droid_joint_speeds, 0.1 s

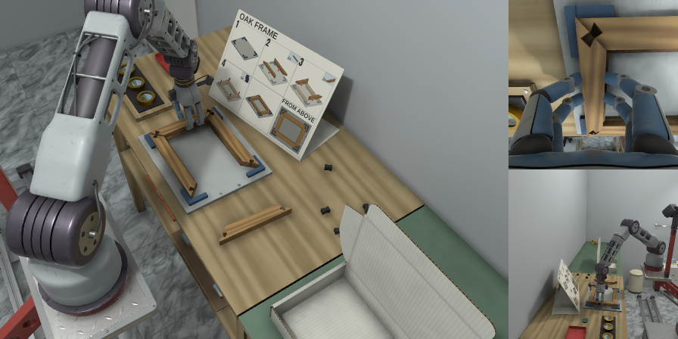R joints -45 56 88 0 36 134, 668 446 864, 0 0 -100, 1 -100 0, 28, tips 18 -22 146, 18 22 146, -18 22 146, -18 -22 146. Torso joints 511. Base. Camera 276 -562 1884, 34 55 -76, 85 -52 1

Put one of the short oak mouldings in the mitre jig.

[-0.01, -0.03, 0.06, 0.00, -0.03, 0.01, 0.89, 0.000, 0.000, 0.000, 0.000, 0.000, 0.000, 0.000, 0.000, 0.000, 0.000, 0.000, 0.000, 0.000, 0.000, 0.000, 0.00]
